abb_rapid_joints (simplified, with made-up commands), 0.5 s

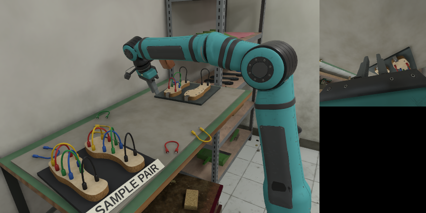R joints 7 8 86 -20 91 106, 703 -159 118, -13 -33 -93, 92 -38 1, 22. Camera 47 670 490, 56 -73 -39, -81 -58 -6
MoveAbsJ [7.2,7.6,86.4,-20.4,91.2,106.0], v10, fine, tool0;
g_MoveTo 22.0;

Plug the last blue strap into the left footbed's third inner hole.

MoveAbsJ [-2.4,11.2,79.7,-6.6,94.0,126.9], v400, fine, tool0;
